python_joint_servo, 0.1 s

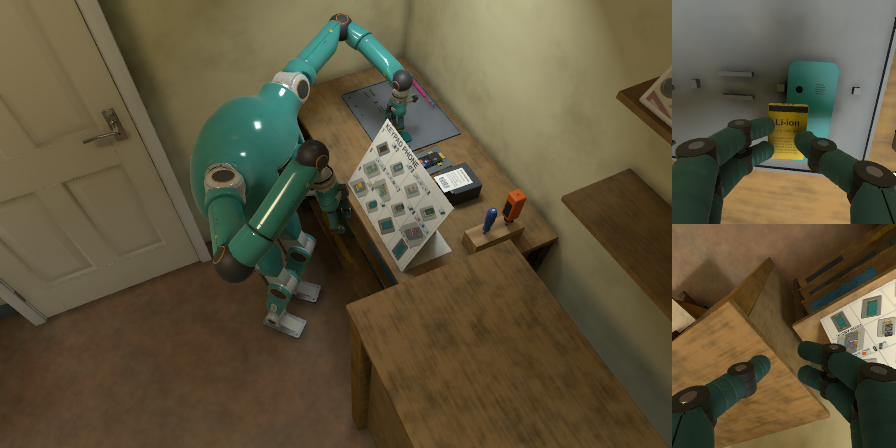R joints 102 79 -41 111 109 -113 -42, 391 -255 1236, 26 2 -97, -23 97 -4, 22, tips 0 -20 145, 12 19 146, -12 19 147. L joints 28 99 -32 113 -90 79 -19, 329 473 893, -9 8 -99, 68 -72 -12, 16, tips 0 17 146, 12 -16 147, -12 -16 147. Torso joints 475. Base. Camera 669 -943 2275, -23 53 -82, 93 35 -3
right.servo_j([1.788, 1.386, -0.721, 1.935, 1.908, -1.973, -0.731])
right.gripper.move(0.022)
right.move_thumb(0.000, -0.020, 0.145)
right.move_index(0.012, 0.019, 0.146)
right.move_middle(-0.012, 0.019, 0.147)
left.servo_j([0.491, 1.720, -0.557, 1.972, -1.565, 1.386, -0.328])
left.gripper.move(0.016)
left.move_thumb(0.000, 0.017, 0.146)
left.move_index(0.012, -0.016, 0.147)
left.move_middle(-0.012, -0.016, 0.147)
torso.move(0.475)
base.move(0.000, 0.000, 0.000)

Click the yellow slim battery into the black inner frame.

right.servo_j([1.785, 1.388, -0.721, 1.935, 1.908, -1.971, -0.733])
right.move_thumb(0.000, -0.020, 0.146)
left.servo_j([0.683, 1.519, -0.610, 1.874, -1.637, 1.523, -0.254])
left.gripper.move(0.001)
left.move_thumb(0.000, 0.012, 0.144)
left.move_index(0.012, -0.011, 0.145)
left.move_middle(-0.012, -0.010, 0.146)
